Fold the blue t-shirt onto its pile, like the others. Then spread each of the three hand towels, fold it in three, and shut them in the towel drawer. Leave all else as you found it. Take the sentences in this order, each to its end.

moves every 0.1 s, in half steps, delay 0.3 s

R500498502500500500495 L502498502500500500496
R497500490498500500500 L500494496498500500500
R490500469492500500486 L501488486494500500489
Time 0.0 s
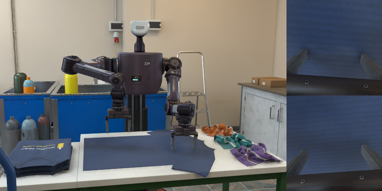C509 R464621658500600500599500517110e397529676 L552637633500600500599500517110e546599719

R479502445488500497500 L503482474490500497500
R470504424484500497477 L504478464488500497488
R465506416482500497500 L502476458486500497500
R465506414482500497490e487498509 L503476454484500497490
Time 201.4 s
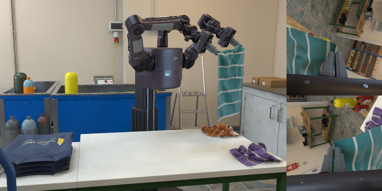C509 R594511643556553436465585540003e486475663 L635503680556553437535415460002e619465794

hold
hold
hold
hold
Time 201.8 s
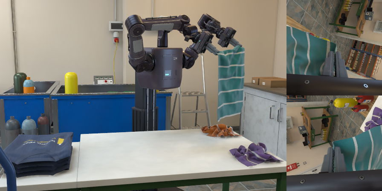C509 R594511643556553436465585540003e486475663 L635503680556553437535415460002e619465794

hold
hold
hold
hold
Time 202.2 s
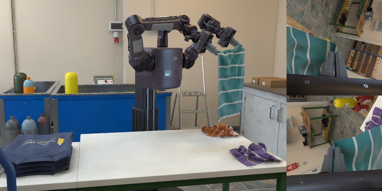C509 R594511643556553436465585540003e486475663 L635503680556553437535415460002e619465794

B498498497
B493492490
B486484480
B479476470
B472469461
B466463453
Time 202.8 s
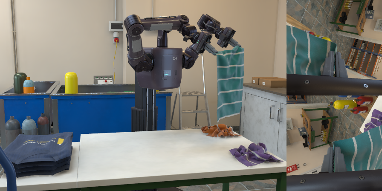C509 R588511642554553435465585541003e479475665 L630504677554553435535415460002e616465791

B461458447
B458455443
B456453440
B455453438
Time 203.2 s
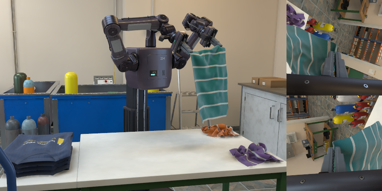C509 R546511634545553428472585545003e443475673 L592503663545553428528415455002e596465779

B455453438
B456453440
B459456444
B463460449
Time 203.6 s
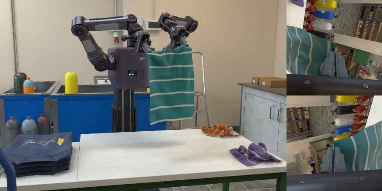C509 R492511634530553421481585549003e398475691 L543503654531553421519415451002e568465766

B467465455
B473471463
B480478472
B488486482
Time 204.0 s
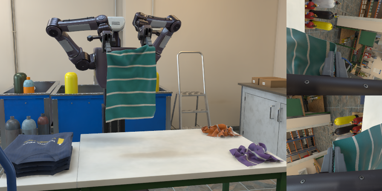C509 R446511642518553417489585552003e363475713 L499503653518553417511415448002e543465760

B495494492
hold
hold
hold
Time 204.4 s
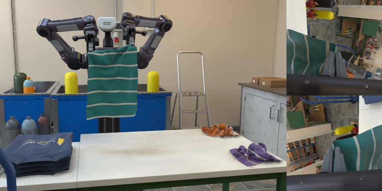C509 R429511647513553416492585552003e351475722 L483503655513553416508415448002e533466759

hold
hold
hold
hold
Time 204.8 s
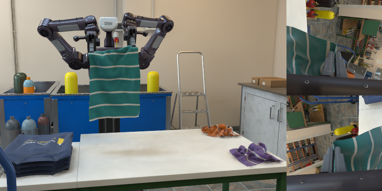C509 R431511646512553416492585553003e351475722 L485503654513553416508415448002e533465759

hold
hold
hold
hold
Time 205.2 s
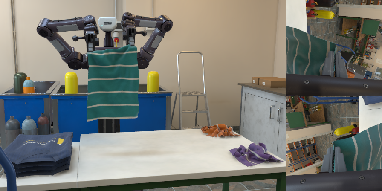C509 R430511647512553416492585552003e351475722 L484503655513553416508415448002e533465759

hold
hold
hold
hold
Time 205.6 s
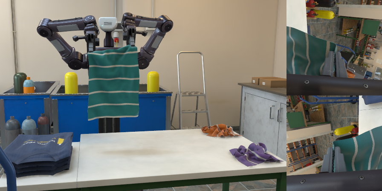C509 R430511647512553416492585552003e351475722 L484503655513553416508415448002e533465759

hold
hold
hold
hold
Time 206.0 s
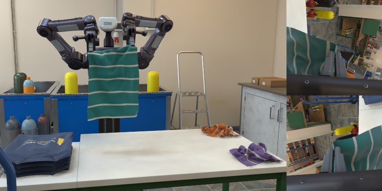C509 R430511647512553416492585552003e351475722 L484503655513553416508415448002e533465759

hold
hold
hold
hold
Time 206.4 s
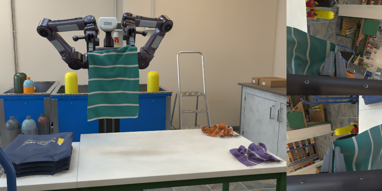C509 R430511647512553416492585552003e351475722 L484503655513553416508415448002e533465759

hold
hold
hold
hold
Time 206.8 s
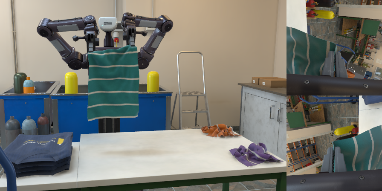C509 R430511647512553416492585552003e351475722 L484503655513553416508415448002e533465759

hold
R498504488e502498502 L500504490
R495510474e504494502 L501510474
R494518458e504502492 L504518456
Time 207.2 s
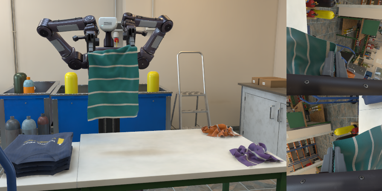C509 R430511647512553416492585552003e351475722 L484503655513553416508415448002e533465759

R492524448502500500500e505514480 L504526448502500500500
R492530444e505520474 L504530446
R494532446e503528470 L504530448
R494532450500500498500e505530468 L504532450500500500500
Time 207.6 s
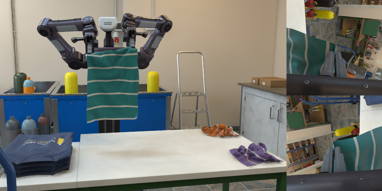C509 R429515638512554417492584553003e352476721 L485507646513554417508416447002e531467753

R496534452 L504534454
R496536454502500500500 L506536454502502500500
R498540454 L506540454
R502542454 L508542454
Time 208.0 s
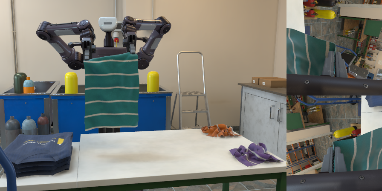C509 R428523625512555417492584554003e352481715 L486515634513554417508416446002e528470745

R504544456500500500500 L508544456500500500500
R505544460502500500500 L505546460502500500500e481522463
R505546462 L505546462502500500500e483524463
R505548464502500500500 L505546464502500500500e496540458
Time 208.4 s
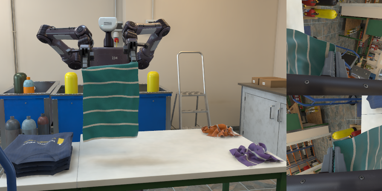C509 R428533614512556418492583555003e355486710 L487524623512556418508417445002e526475737

R505550466502500500500 L507550466502500500500e500546458
R505554470504500500500 L507556472502500502500e495540464
R505554482 L505556482504500500500
R499546514504500500500e504516490 L499546514504500500500
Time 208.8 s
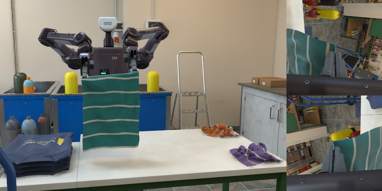C509 R429544605512557419491582557003e360491704 L488536614512558419508418443002e525482729

R492538544506500500500e490504502 L492536544504500500500
R490528562506500500500 L492528562506500500500
R490526564506500500500 L492526566506500502500
R490530560506500502500 L492530562506500502500
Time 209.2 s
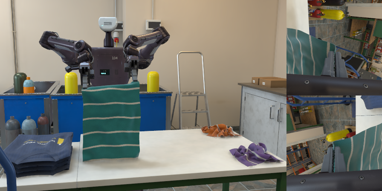C509 R429555606512560421491580560003e359494703 L488547615512560421509420441002e526485727

R492536556506500502500 L492536556508500500500e508500506
R492538556508500502500 L494538554508500500500e506500504
R492536558508500500500 L492538556508500500500e508502502
R492536558508500500500 L492538558508500500500e508506500
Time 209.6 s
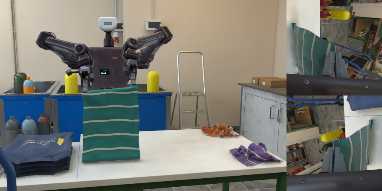C509 R427562620511564424490577563003e354495705 L486553629511564424509423437002e530485730

R492540556508500502500 L492538558508500502500e506508500
R492542552508500502500 L492540556508500502500
R494542552508502500500e500506496 L494542552510500500500
R494544552510502500500e502506496 L494546552510500500500
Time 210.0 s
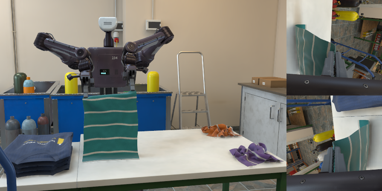C509 R425570632511568427490573567003e351496706 L484562640510568427510427433002e533485731

R492546550508500502500e500510496 L492546552508500500500
R492546550508500502500 L492544552508500502500
R492544548508500502500 L492544552508500502500
R492546548508500502500 L494546550508500500500
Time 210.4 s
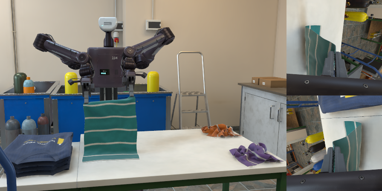C509 R423580642510572432490569572003e350498705 L483572651510572432510431428002e534487731

R494546548508500500500 L494546550508500500500e493512486
R494546546508500500500 L492546550508500502500e494510488
R492546546510500502500 L492548550508500502500
R494546546508500502500 L492548550508500500500
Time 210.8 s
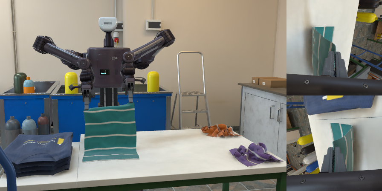C509 R422591653509576436489565575003e350501704 L481582662509576436511436424002e534490729

R494544546508500500500 L492546550510500500500
R494544546512500500500e506516492 L494546550512500500500
R492546546514500503500e500524492 L492548550514500503500
R494548546514500503500 L492548550514500503500
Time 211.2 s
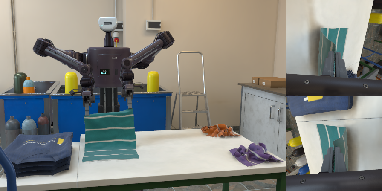C509 R421601662509580441488560579003e350505702 L480593673509580441512441420002e532493726

R494548544514500503500 L492548552514500503500
R494546544516500503500 L494548550516500503500e493522486
R494546544516500503500e492544496 L494548550516500503500
R494544544516500503500 L492548550516500503500
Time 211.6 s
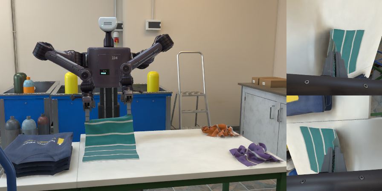C509 R419612672507586450488551585003e351511700 L478604683507586450512449415002e531498722

R492542544516500503500 L492548552516500503500
R492538542514500503500 L492546552516500503500
R494534544516500503500 L494546554516500503500
R494530546518500503500 L492546554516500503500
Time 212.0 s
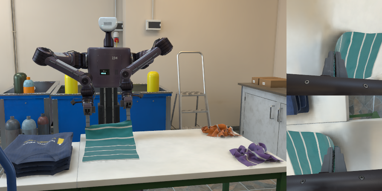C509 R418622681506592461487540591003e351518699 L476615694506592460513460409002e530504719

R494526546518500503500 L492544554518500503500
R492524546518500503500 L492542556520500503500e514550497
R492520544518500503500 L492540554518500503500
R497514534514500503500 L495530540514500503500
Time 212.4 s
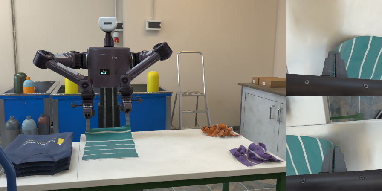C509 R416629690504596472486528595003e351523698 L475625705504596472514472405002e529511716

R497506522508500502500 L497518526508500502500
R498502510504500500500 L499508514
R500500504502500500500
hold
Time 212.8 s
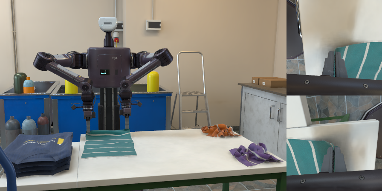C509 R415632697502598482486518597003e352525698 L473632714502598482514482403002e530519716

hold
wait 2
R500498500
L502500500
hold
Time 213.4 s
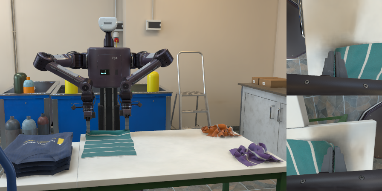C509 R415633697503599483486517597003e351525698 L473632714502598483514482403002e531519716

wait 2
R498500508504500500500e504494496 L500500510504500500500
R497500516508500502500 L497500516506500500500
R497502522512500502500 L497504520508500500500
R497508526516500503500 L497508524512500500500
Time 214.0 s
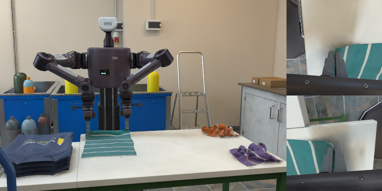C509 R415633698503599483486517598003e352524698 L474633714502598483514483403002e531519716

R497516518516500503500 L497514518510500500500
R498522508512500502500 L500518510506500502500
R500524504508500500500 L502518506504500502500
R500522504506500500500 L502514504504500500500e508522502
